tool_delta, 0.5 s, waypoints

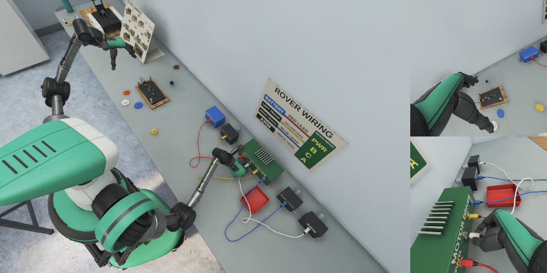R 255 1065 447, 51 71 48, 43 26 -86, 1, tips 15 36 125, 15 59 126, 7 44 65, -10 42 58, -21 41 53. L -362 677 806, 0 100 0, -66 0 -75, 96, tips 15 12 123, 21 -106 124, 4 -106 125, -13 -107 122, -28 -104 102. Base. Camera 1911, 3 86 51, 100 -3 0

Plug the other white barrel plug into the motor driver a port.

R504497504500500500499t502511497i502488496m500500499r500501499l500500500 L500500500 B500500500
